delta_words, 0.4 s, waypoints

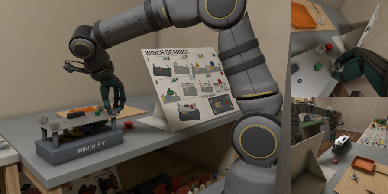R -93 187 727, 0 100 0, 56 0 83, 15, tips 13 25 104, 20 53 105, 5 53 105. Base. Camera 290, 0 20 98, 100 1 0

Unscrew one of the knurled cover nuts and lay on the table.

R right 0 ccw 34 close 15t502513496i498491497m501492497 B500500500
